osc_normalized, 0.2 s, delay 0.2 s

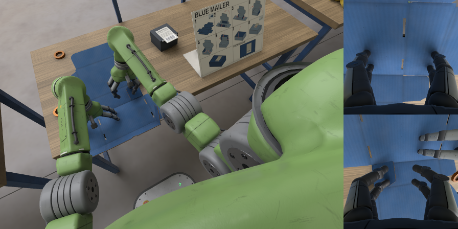R 566 -54 875, 0 22 -97, 1 97 22, 52, tips 18 -34 146, 18 34 146, -18 34 146, -18 -35 146. L 506 101 814, 1 0 -100, 1 100 0, 126, tips 18 74 147, 18 -74 146, -18 -74 147, -18 74 147. Base. Camera 84 -31 1485, 40 -22 -89, -48 -88 0

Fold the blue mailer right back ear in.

[0.000, 0.000, 0.000, 0.000, 0.000, 0.000, 0.18, 0.000, 0.000, 0.000, 0.000, 0.000, 0.000, 0.000, 0.000, 0.000, 0.000, 0.000, 0.000, 0.000, 0.000, 0.000, 0.000, 0.000, 0.000, -0.87, 0.000, 0.000, 0.000, 0.000, 0.000, 0.000, 0.000, 0.000, 0.000, 0.000, 0.007, -0.004, 0.000, 0.000, 0.000]
